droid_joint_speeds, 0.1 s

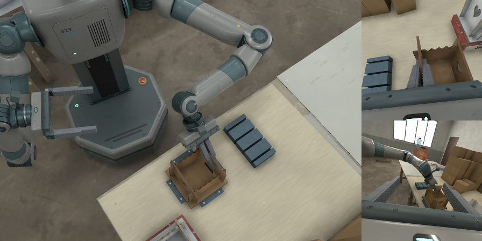R joints 37 20 5 144 -87 86 -2, 429 -73 341, 23 96 -15, 97 -22 8, 128. L joints 79 45 -84 121 -139 89 85, 679 239 108, 65 13 -75, 19 -98 0, 6. Torso joints 598. Base. Camera 952 -2 1298, -36 16 -92, 40 92 0

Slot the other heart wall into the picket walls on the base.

[0.00, 0.00, 0.00, 0.00, 0.00, 0.00, 0.00, 0.00, -0.12, -0.02, -0.04, -0.06, -0.14, -0.08, 0.02, 1.00, 0.000, 0.000, 0.000, 0.00]
